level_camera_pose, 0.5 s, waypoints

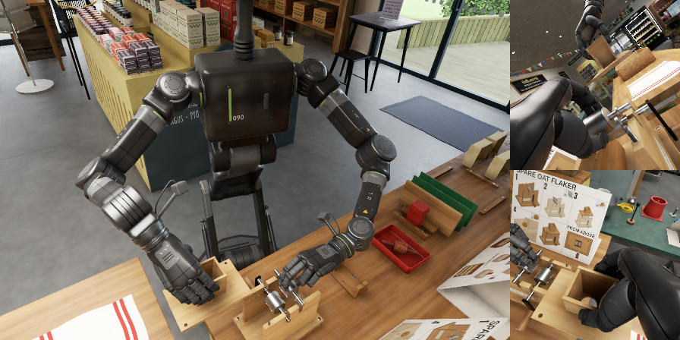R -89 612 410, 38 89 25, 55 0 -84, 49, tips 15 14 124, 21 79 126, 4 79 125, -12 78 121, -27 75 109. L 108 722 467, -56 74 -37, 63 67 39, 32, tips 14 -23 124, 23 -70 125, 6 -70 125, -11 -43 56, -22 -42 50. Base. Camera 884, 2 61 79, 100 -3 0
R478653353538589525555500416049t500500500i500500500m500500500r500500500l500500500 L527681367444574463563567539032t500500500i500500500m500500500r500500500l500500500 B500500500

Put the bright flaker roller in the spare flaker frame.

R478653353538589525555500416034t501522496i499487498m500493499r500498500 L527682367447574459565566537017t502472491i499513496m500513496
